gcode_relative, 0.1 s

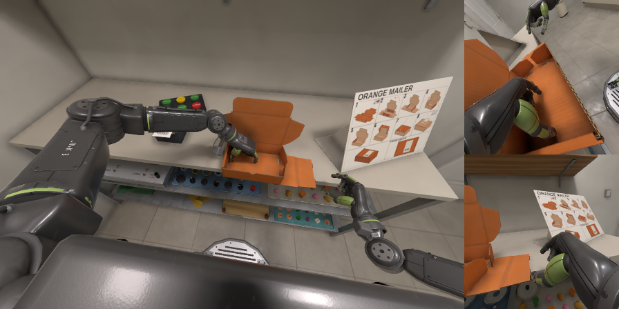R 377 -298 910, 67 48 -57, 74 -48 47, 29, tips 15 17 125, 15 77 126, 6 44 74, -10 41 67, -22 40 60. L 457 9 876, 0 -1 -100, -7 100 -1, 57, tips 15 4 124, 15 -92 126, 6 -44 73, -10 -41 65, -22 -39 59. Base. Head 8 54. Camera 91 9 1409, 59 8 -80, 14 -99 0

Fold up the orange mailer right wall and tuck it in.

T1 G91 G1 X2.0 Y0.3 Z0.1 A0.0 B0.0 C0.0 S29.1
T2 G91 G1 X0.0 Y0.0 Z0.0 A0.0 B0.0 C0.0 S53.1
